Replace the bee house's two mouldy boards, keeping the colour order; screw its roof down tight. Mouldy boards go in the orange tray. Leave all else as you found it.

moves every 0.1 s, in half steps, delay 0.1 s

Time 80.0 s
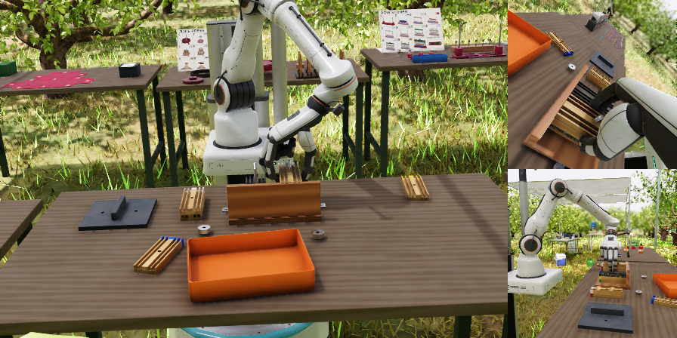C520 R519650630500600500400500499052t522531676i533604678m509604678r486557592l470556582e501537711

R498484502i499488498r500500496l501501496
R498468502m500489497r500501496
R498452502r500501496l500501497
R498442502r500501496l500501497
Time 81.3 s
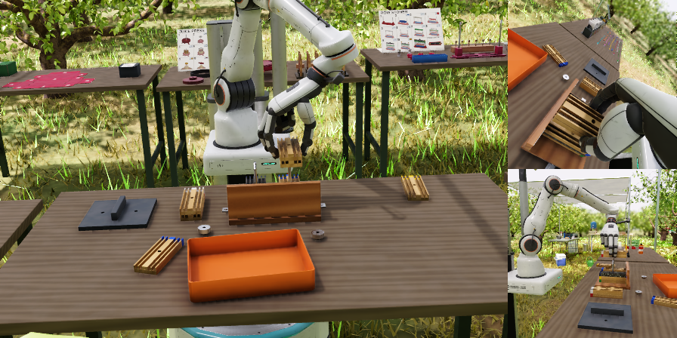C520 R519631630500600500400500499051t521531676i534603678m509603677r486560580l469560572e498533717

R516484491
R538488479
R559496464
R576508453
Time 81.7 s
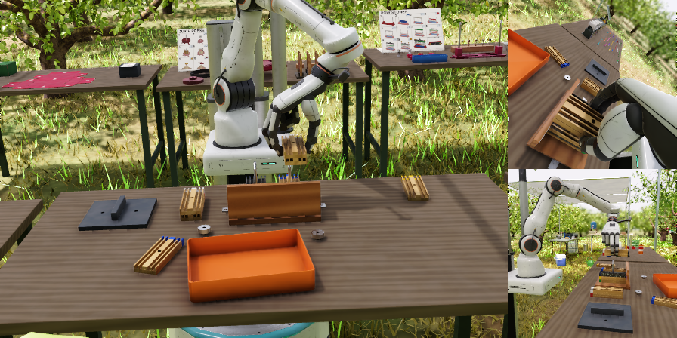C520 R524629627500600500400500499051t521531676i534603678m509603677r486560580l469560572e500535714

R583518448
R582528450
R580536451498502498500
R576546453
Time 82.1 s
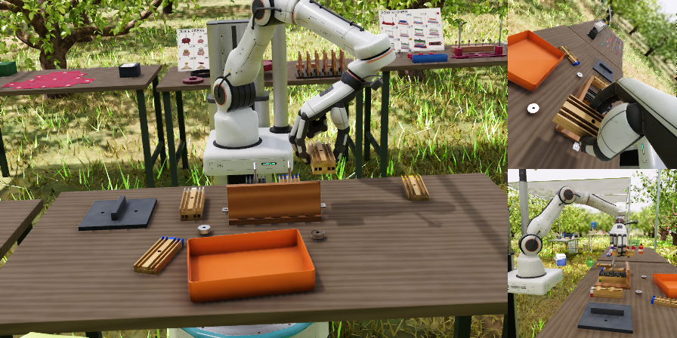C520 R541633616499600501400499500051t521531676i534603678m509603677r486560580l469560572e513546701

R571554456
R564564461
R557574464
R541578473
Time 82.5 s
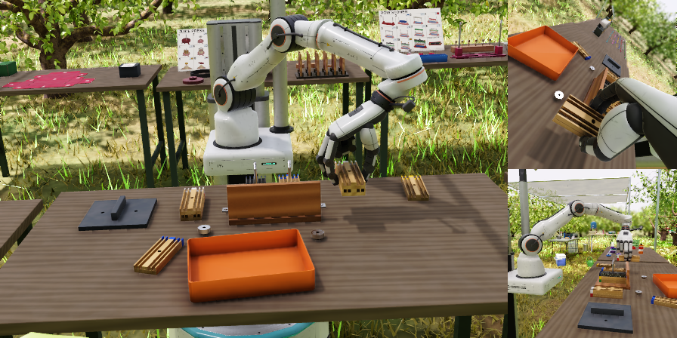C520 R558645607498600501400498501051t521531676i534603678m509603677r486560580l469560572e526565689

R525574484
R514554492
R505534497
R500524500
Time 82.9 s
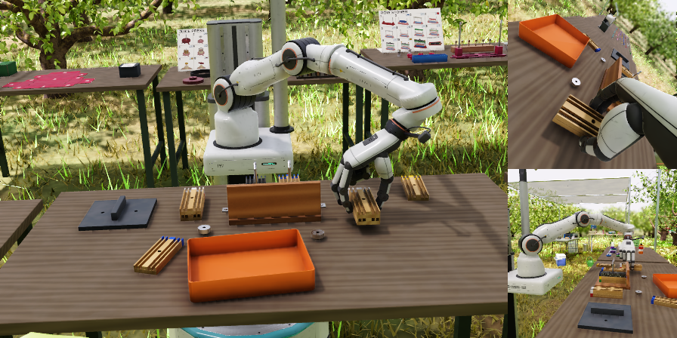C520 R564661602499600501400499501051t521531676i534603678m509603677r486560580l469560572e531579684

R498522502
R498516502
R498510502t502516497i499491498m499492498r500501500
R498504502t501505499i500497499m500497499
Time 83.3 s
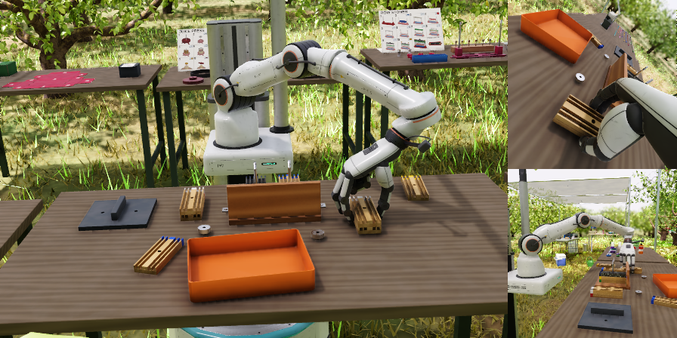C520 R565667602499600500400499500051t521531676i534603678m509603677r486560580l469560572e532580683

R498500502t500499500i500501500m500501500r500499500
Rt500499500i500501500r500499500
Rt500499500i500502500m500502500
Rt500498500i500503500m500502500
Rt500494500i500506500m500506500r500500502l500499502
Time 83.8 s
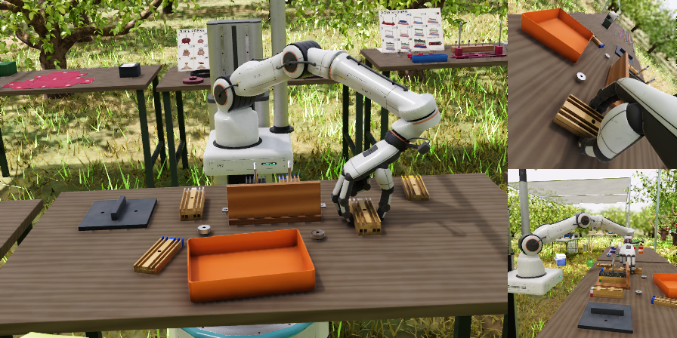C520 R565668602500600500400500500055t521529676i534605678m509605678r486559580l469560572e532580683

Rt500489500i500510500m500510500r500497504l500500504
Ri500508500m500508500r500498508l500499505
Rl501497508
R498494502r500500504
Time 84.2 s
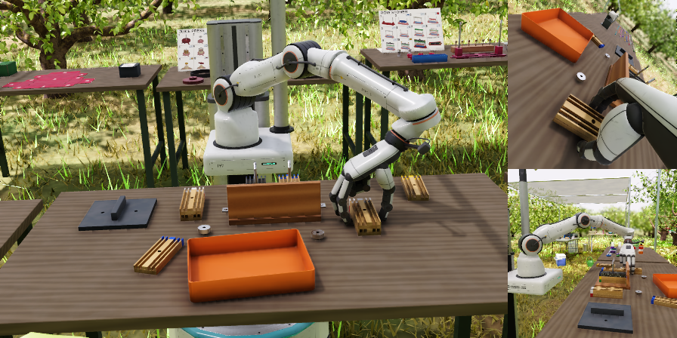C520 R565668602500600500400500500073t521520676i534614678m509614678r486557584l468559576e532580683

R498480502r500500503l501499503
R498466502r500500503l501500502
R497454504r500500503l501500502
R497452504r500500503
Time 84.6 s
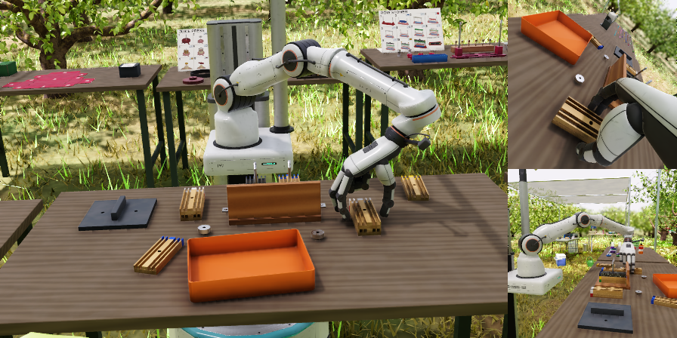C520 R565665602500600500400500500076t521518676i534615678m509615678r486557589l469556582e531579684

R500462502r500500503l500499502
R495470503
R491460504
R478440510t500505500i500495500m500496500
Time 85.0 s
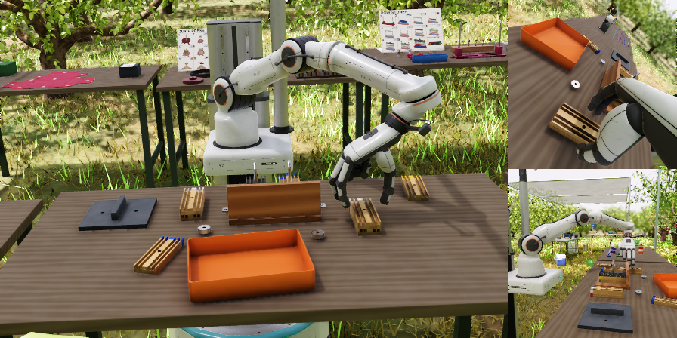C520 R565656602500600500400500500076t521518676i534615678m509615678r486557593l469555585e531576685

R458426517m500495500
R440424526t500505500i500495500
R425434531t500501500i499500500m499500500l501500500
R414446535t500507500i499497500m500497500r500500499l501500499
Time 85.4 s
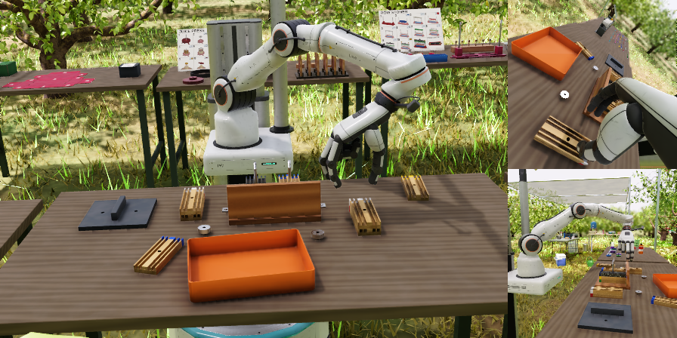C520 R557641605500600500400500500067t521522676i534610678m509611678r486557594l469555585e524563690

R410456539t500502500i500498500m500498500r500500501l501500500
R405464540t500506500i500496500m500496500r500500499l500500499
R403472539502500502500t500499500i501500500m500499500r500500501l500500501
R401478541
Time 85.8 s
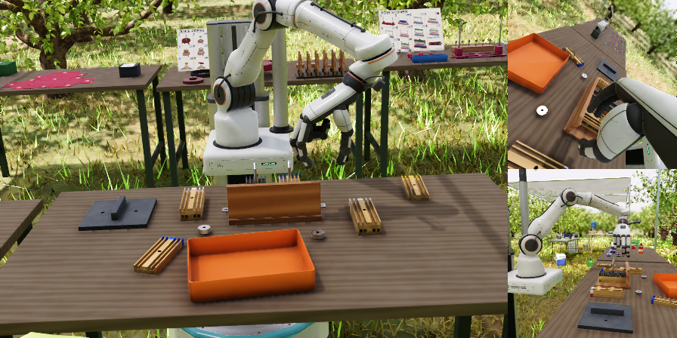C520 R538631613501600499400501500061t522526676i533608678m509608678r486557594l470555584e511546701

R401486541i500501500
R401494541
R401502541502500502500
R405512540l500500499
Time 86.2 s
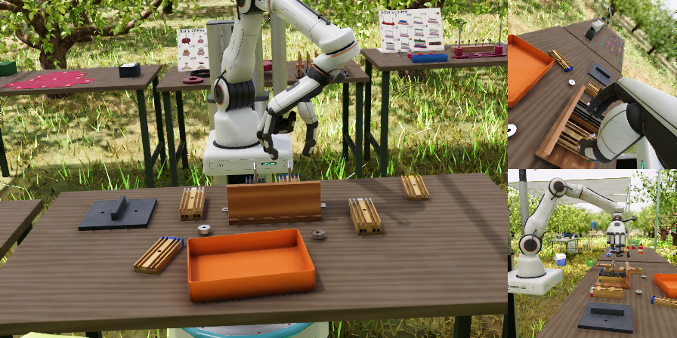C520 R517628621501600500400501500062t521525676i534608678m509608678r486557594l470555585e498535712

R414524537
R432532528
R458534517
R480532509
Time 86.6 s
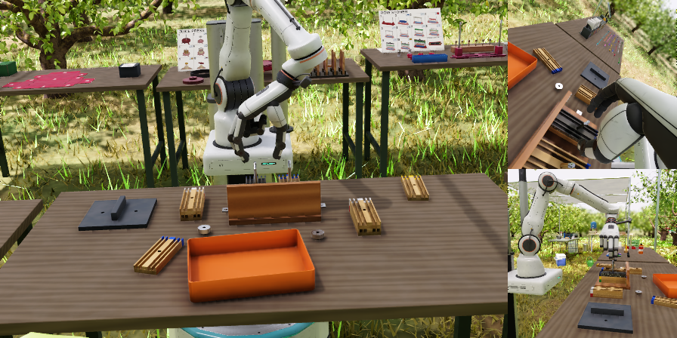C520 R499633629501600500400501499062t521525676i533608678m509608678r486557594l470555584e490530721

R491530504
R498534502
R498550502
R498558500
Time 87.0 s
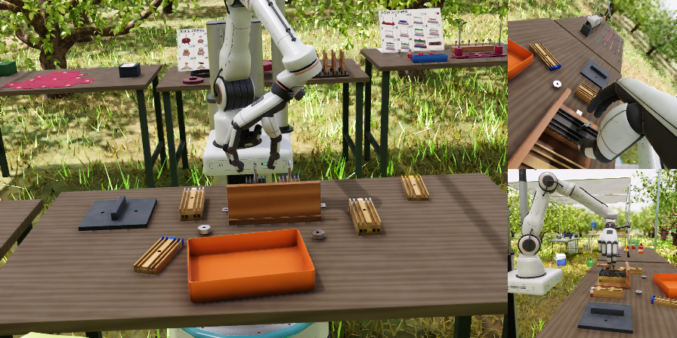C520 R496641630500600500400500500062t521525676i533608678m509608678r486557594l470555584e490531720

R498552500
R500540502
R499526504
R500512502t500504500i500496500m500496500
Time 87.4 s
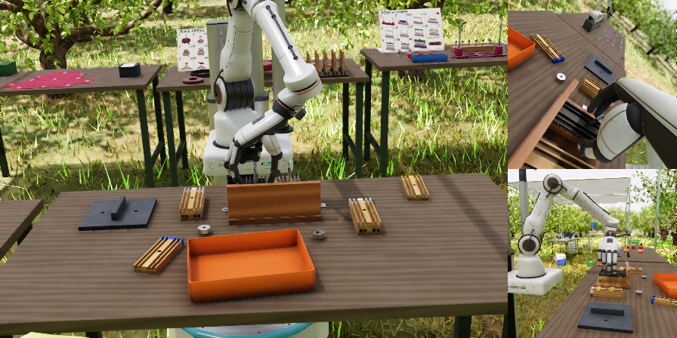C520 R496652630500600501400500500062t521525676i533608678m509608678r486557594l470555584e493533714

R498504502t500505500i500495500
R498502502i500495500m500495500
Rt500504500i500495500m500501500
Rt500501500i500499500m500499500
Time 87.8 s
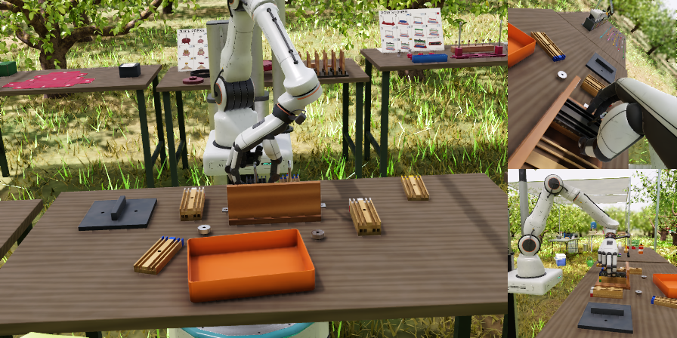C520 R496654630500600500400500500054t522529676i534604678m509605678r486557594l470555584e493533714

Rt500509499i500495499m500495499r500501497l501501498
Rt501518496i499491498m500491497r500500496l501501496
R500496502t501522495i499489498m500490497r500500496
R500486502r500500496l501501496
R498474502t502521496i499488498m499489498r500500496l501501497
